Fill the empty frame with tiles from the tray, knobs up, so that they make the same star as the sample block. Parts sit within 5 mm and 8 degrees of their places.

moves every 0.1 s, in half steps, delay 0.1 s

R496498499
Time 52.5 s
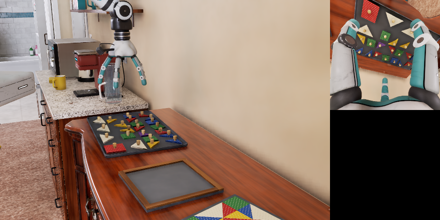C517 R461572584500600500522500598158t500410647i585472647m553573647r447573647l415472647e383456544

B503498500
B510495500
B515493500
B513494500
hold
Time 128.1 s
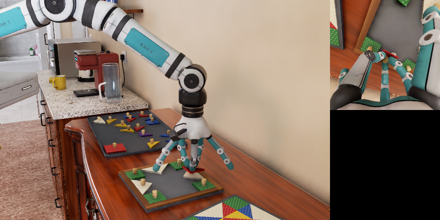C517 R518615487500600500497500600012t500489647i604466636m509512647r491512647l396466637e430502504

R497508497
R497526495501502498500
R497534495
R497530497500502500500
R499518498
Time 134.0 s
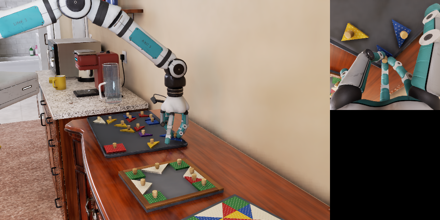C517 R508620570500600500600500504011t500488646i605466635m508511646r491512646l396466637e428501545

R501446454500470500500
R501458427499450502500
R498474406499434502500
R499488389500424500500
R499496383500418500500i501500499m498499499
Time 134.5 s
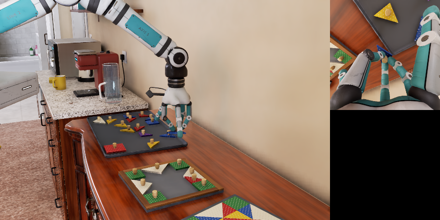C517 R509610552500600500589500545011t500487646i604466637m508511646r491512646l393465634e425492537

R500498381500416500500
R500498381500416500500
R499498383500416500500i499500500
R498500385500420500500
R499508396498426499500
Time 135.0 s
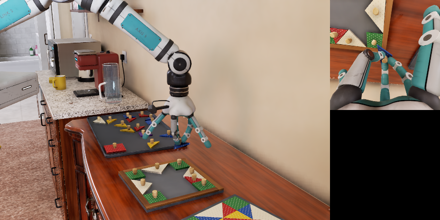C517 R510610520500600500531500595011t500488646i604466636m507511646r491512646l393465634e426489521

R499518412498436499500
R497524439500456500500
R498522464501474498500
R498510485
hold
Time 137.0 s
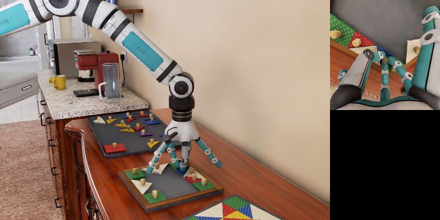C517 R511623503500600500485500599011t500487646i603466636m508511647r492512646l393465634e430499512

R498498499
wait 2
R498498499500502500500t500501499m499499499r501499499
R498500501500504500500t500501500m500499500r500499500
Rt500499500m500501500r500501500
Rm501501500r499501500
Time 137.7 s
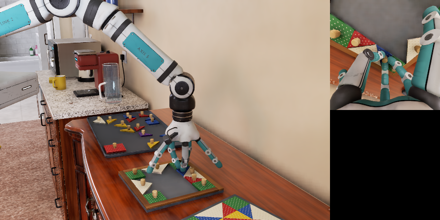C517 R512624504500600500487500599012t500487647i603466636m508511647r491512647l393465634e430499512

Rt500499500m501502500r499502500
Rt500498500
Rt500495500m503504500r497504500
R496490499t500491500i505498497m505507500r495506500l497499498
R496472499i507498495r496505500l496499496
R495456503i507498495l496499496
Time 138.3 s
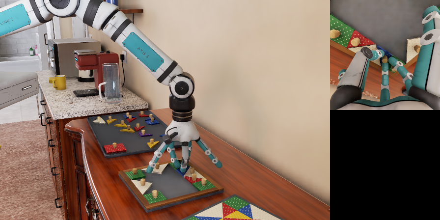C517 R512623504500600500487500599022t500481647i605466636m511515647r489516646l392465634e430499512

R488450513i504499496l496499496
R476456531l498499498
R460474557
R445492580l498499498
R436498596l496499496
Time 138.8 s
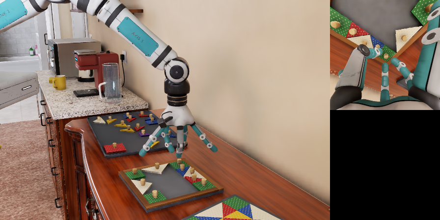C517 R507613511500600499487501599031t500477647i612464630m514519647r486519647l392465633e425489516

R430498604
R427498608502498501500
R427498608
R427498606
R427498608
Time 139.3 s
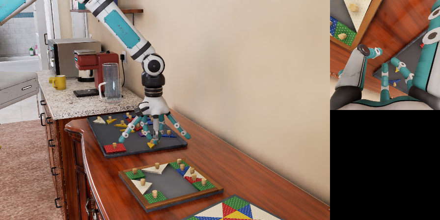C517 R488613539500600500486500599031t500477647i612464629m514519647r486519647l391465633e417477530

R427498608
R427498608500498500500
R427498606
R429498606
R429496608
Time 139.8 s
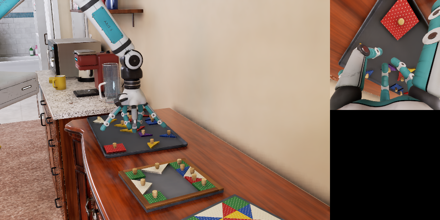C517 R468613569501600499485501599031t500477647i612464629m514519647r486519647l391465633e407472544

R427498608
R427498608
R427498606502498501500
R427498606
R427498608
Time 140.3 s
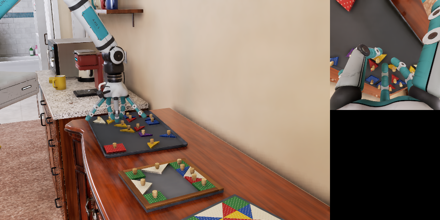C517 R448613599501600499485501599031t500477647i612464629m514519647r486519647l391465633e398471559

R429498608
R432502603
R438510592
R449518575502498501500
R465524548
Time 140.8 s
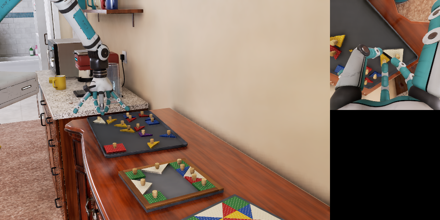C517 R429614627501600499485501599031t500477647i612464629m514519647r486519647l391465633e389475573

R480520525
R491510510
hold
hold
hold
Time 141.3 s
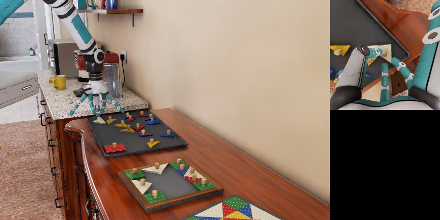C517 R424618635500600500484500599031t500477647i612464629m514519647r486519647l391465633e387479579

hold
R501498498
hold
hold
R499514498t500501500m499498500r501499500
R499526498t500505500m497495500r503496500
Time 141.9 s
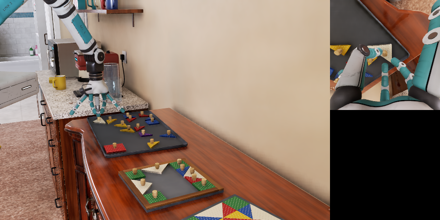C517 R425618635500600500484500599031t500477647i612464629m514519647r486519647l391465633e387479578

R498528499m496495500
R500520500t500505500m496495499r503496500
R499510498t500505500m496495499r503496500
Rt500505500m496495500r503496500
Rt500505500m497496500r503496500
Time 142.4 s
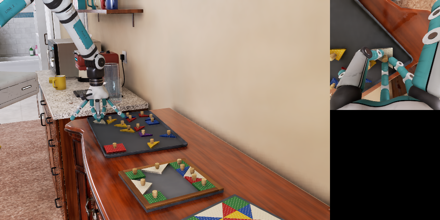C517 R425624635500600500484500599020t500482647i612464629m510514647r489515647l391465633e389483581

Rt500505500m497496500r503495500
Rt500501500m499499500r503495500
Rt500500499m500499499r502497499
R499496498t500505497i499500501m497496497l497499497
R499478498i496501503l499499499
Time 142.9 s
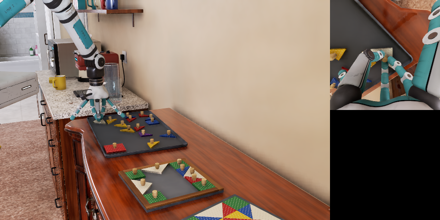C517 R425624635500600500484500599011t500486648i612464629m508511648r492510648l391465633e389483581

R499456496i495501504m497497498l499500499
R504444487500504500500t500504498i495501504r502498498l500500499
R512444472500508500500
R525454445500514500500i497501503m498496498l499500499
R538466420500520500500
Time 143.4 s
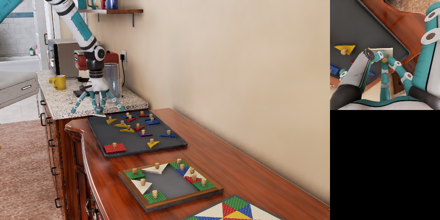C517 R426614632500600500487500599010t500487647i607465634m507511647r492511647l395466636e387475575

R548482400500526500500i497501502
R554494389500530500500
R555498383500532500500
R557498383498530499500
R555498383498530499500
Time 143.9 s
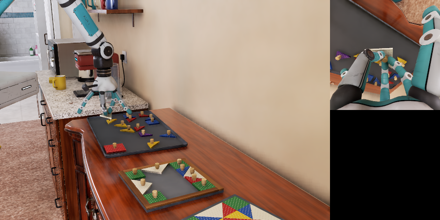C517 R440610606500600501512499599010t500487647i603466636m507510647r492511647l395466637e392468561

R555500383498532499500
R555498383498532499500
R555498383498530499500
R555498383500530500500
R555498383500532500500
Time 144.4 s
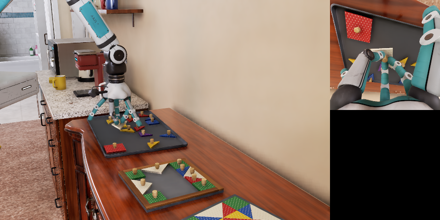C517 R456610574500600500540500592010t500487647i603466636m507510647r492511647l395466637e400466546

R555498383498532499500
R555498385498530499500
R555498385498530499500
R555498383499530498500
R555498383499530498500
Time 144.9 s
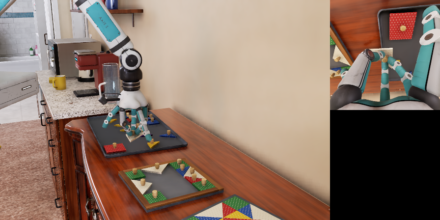C517 R472610542499600500565500576010t500487647i603466636m507510647r492511647l395466637e408469531

R553498384498532499500
R555498385498532499500
R555498385498530499500
R555498383500530500500
R555498383500532500500
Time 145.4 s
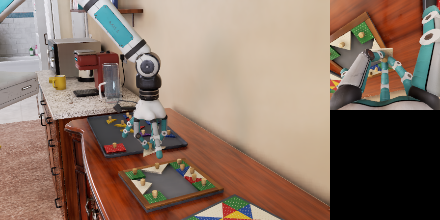C517 R489610511499600500584500554010t500487647i603466636m507510647r492511647l395466637e416476516

R555498383499532498500
R552500386499530498500
R547508397498526499500
R540516412498524499500
R529522438499518498500
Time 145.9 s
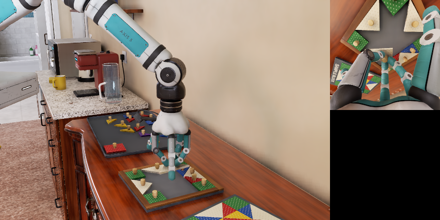C517 R504610480499600500596501528010t500487647i603466636m507510647r492511647l395466637e423489501

R516522461499510498500
R505514483
hold
hold
hold
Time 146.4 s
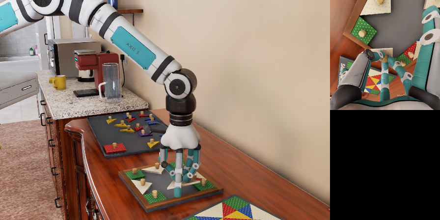C517 R509615470500600500598500519010t500487647i603466636m507510647r492511647l395466637e426498496

hold
Rr503497498
R498498501
hold
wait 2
R496516499500498500500
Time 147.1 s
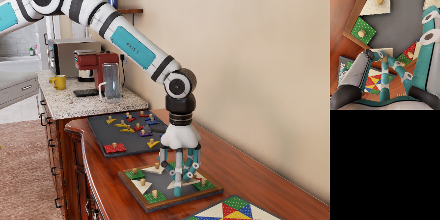C517 R509615471500600500598500519010t500487647i603466636m508510647r492511647l395466637e426498496

R496532499500496500500
R498534499500496500500
R498524499
R498514499
R498506499
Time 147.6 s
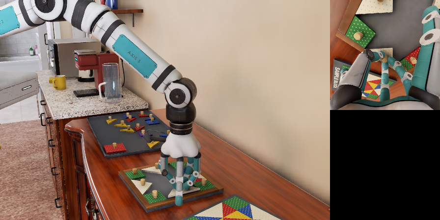C517 R509622471500600500598500522010t500487647i603466636m508510647r492511647l395466637e428502496

R499500498
hold
hold
hold
R496502499t500502499m499498499r501499499l498499499
Rt500499500m500499500r500499500l499500500
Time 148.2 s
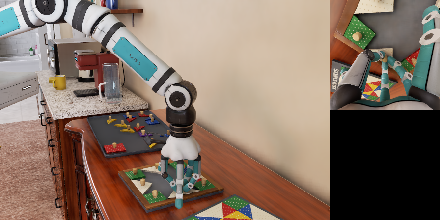C517 R509623471500600499598500521010t500487647i603466636m508510647r492511647l395466637e428503496

R498502499m500501500r500501500
R498500499t500499500m501501500r499501500
Rm501501500
Rt500499500m501502500r499502500
Rt500495500m504505500r497504500
R498492499t500491499i505499497m506509499r495506499l495498496
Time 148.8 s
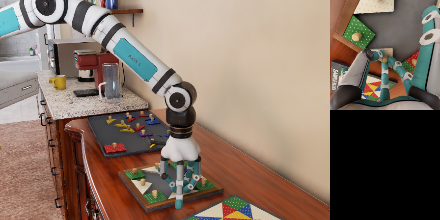C517 R509624471500600500598500521013t500485647i603466636m508511647r491512647l396467637e428503496

R498474499i507498495r495506500
R497458503500502500500i507498495m503505500l493497493
R495448515500506500500t500499500i504499496l496498496
R496454536500510500500i503499497l496499497
R495472567500518500500
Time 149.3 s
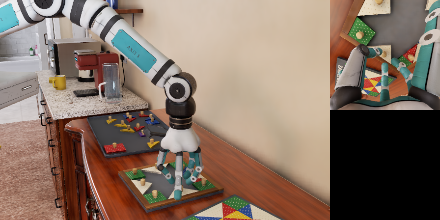C517 R509616472500600499598500519031t500476646i611464631m514519646r486518647l392465634e427498497

R495490594502528501500m500499500
R493498615502534501500l497499497
R492498627500538500500
R493498631500538500500
R493498631500538500500
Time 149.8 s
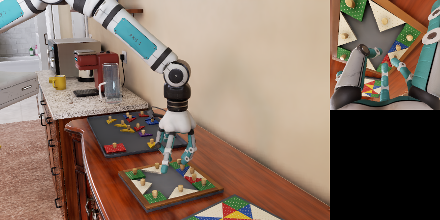C517 R508613495500600500600500497031t500477646i612463629m514519647r486519647l388464630e425490510

R491498629500540500500
R491498629502540501500
R491498629502538499500
R493498629502538499500
R491498629502540501500
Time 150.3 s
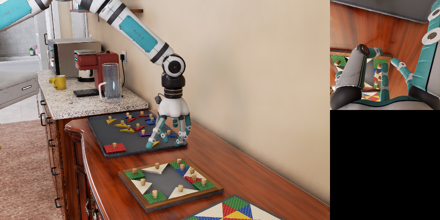C517 R506613535500600499590500457031t500477646i612463629m514519647r486519647l387464629e425488527

R491498629500540500500
R491498629500538500500
R492500625502536501500
R494508613502534499500
R494516592501528498500
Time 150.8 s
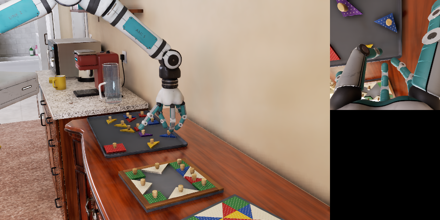C517 R504613571499600499569500428031t500477646i612463629m514519647r486519647l387464629e424493544

R494524563500520500500
R496522536502512501500
R497510512
hold
hold
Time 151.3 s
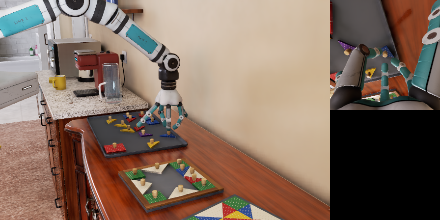C517 R503619586499600500556500417031t500477646i612463629m514519647r486519647l387464629e424500552

hold
R498498499
Rr501499500
R496508499t500504500m497497500r503496500
R497520497m497496500r504496500
R499526498t500505500m497496500r504495500
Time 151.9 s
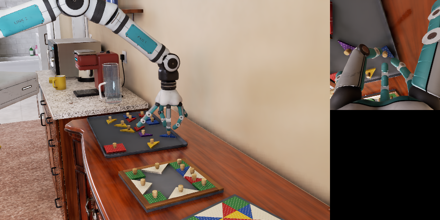C517 R503619586499600500556500417029t500477646i612463629m514518647r487518647l387464629e424500552

R499522498t500505500m497496500r504495499
R496512499t500505500m497496500r504495499
R496502499t500505500m497496500r503495500
Rt500505500m497495500r503496500
Rt500505500m497495500r503496500
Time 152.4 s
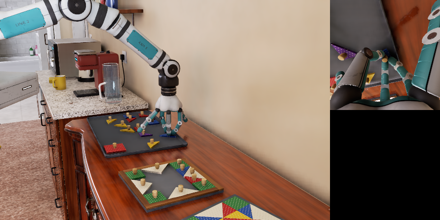C517 R503624586499600500556500417013t500485647i612463629m509513647r492511647l387464629e426503553

Rt500499499m497495499r500500499
Rt500503498i499500501m498497498r502496498l501500501
Rt500504497i496501504l504501504
Ri495502505m499499498l505502505
R497492497t500504498i495502504r502498498l504501503
